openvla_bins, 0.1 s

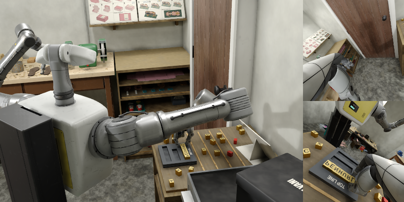R 141 196 1500, 5 92 39, -99 8 -8, 8, tips 16 33 134, 17 67 135, 7 48 68, -11 47 60. L -503 -163 1688, 5 92 39, -64 33 -70, 104, tips 9 10 133, 25 -112 135, 6 -113 135, -11 -113 131. Camera 823, -5 -92 -39

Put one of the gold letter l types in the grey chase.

128 128 128 128 128 128 22 128 128 128 128 128 128 128 128 128 128 128 128 128 128 128 128 128 128 255 128 128 128 128 128 128 128 128 128 128 128 128
